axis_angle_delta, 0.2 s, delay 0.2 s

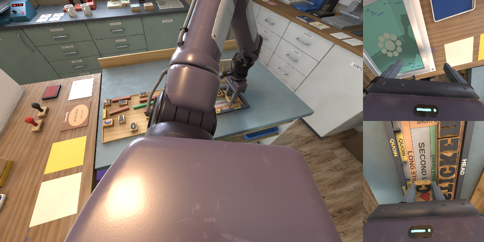R -145 -638 902, 1 1 -100, 36 -93 0, 41. L 507 70 1037, 0 0 -100, 0 -100 0, 110. Base. Head -85 53. Camera 59 -76 1424, 5 -59 -80, -100 -9 0

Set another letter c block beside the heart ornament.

right position: -0.2 -0.1 -1.5; rotation: 0.83 0.54 -0.09 0.1; gripper: 5.6
left position: 0.0 0.0 0.0; rotation: -0.62 -0.78 0.04 0.1
base: 0.0 0.0 0.0
head: 0.1 0.0
